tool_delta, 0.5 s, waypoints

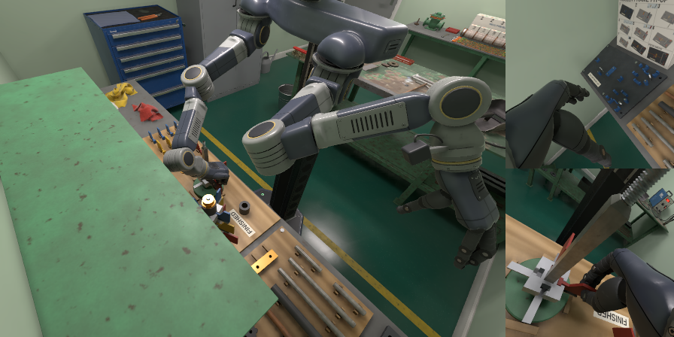R -84 687 549, 3 100 3, 81 -4 58, 0, tips 15 38 124, 24 52 126, 6 54 126, -10 43 56, -22 42 51. L 353 369 199, 0 100 0, -52 0 86, 96, tips 15 12 123, 21 -106 124, 4 -106 125, -13 -107 122, -28 -104 102. Base. Camera 791, 5 74 68, 100 -7 0

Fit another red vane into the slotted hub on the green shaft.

R501498471501500507517t500491500i501513500m500510500r500499502l500499501 L500500500 B500500500
